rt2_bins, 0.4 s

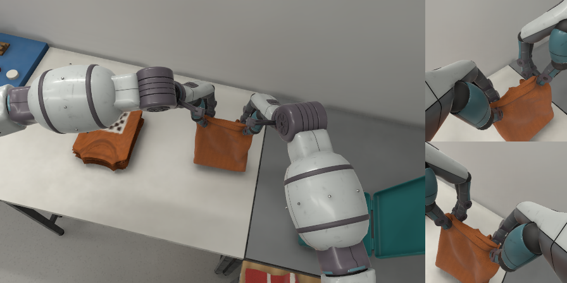R 793 -443 215, -7 23 -97, 99 14 -4, 0, tips 22 51 151, 30 72 154, 6 69 153. L 797 -321 217, -11 -23 -97, -96 29 4, 0, tips 22 -50 152, 29 -70 154, 6 -70 154. Base. Camera 311 -360 986, 48 1 -88, 15 -99 7

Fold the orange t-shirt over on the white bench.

0 121 140 155 130 122 126 255 128 128 128 128 128 128 128 128 128 121 140 155 125 121 130 254 128 128 128 128 128 128 128 128 128 128 128 128
